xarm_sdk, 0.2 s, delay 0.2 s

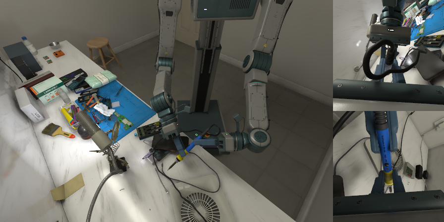R 690 -207 134, 71 39 -59, 68 -17 71, 16. L 664 -153 171, -8 -99 -14, -69 15 -71, 14. Camera 1000 -242 715, -67 -4 -74, -2 100 -4
right.set_servo_cartesian([689.5, -206.6, 134.4, 129.7, -22.9, 101.2])
right.set_gripper_position(124)
left.set_servo_cartesian([663.5, -153.3, 171.4, -101.1, -43.5, -176.7])
left.set_gripper_position(112)

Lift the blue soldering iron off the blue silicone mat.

right.set_servo_cartesian([691.0, -206.7, 134.7, 129.7, -23.0, 100.6])
right.set_gripper_position(433)
left.set_servo_cartesian([663.0, -153.4, 171.1, -101.3, -43.6, -176.5])
left.set_gripper_position(4)
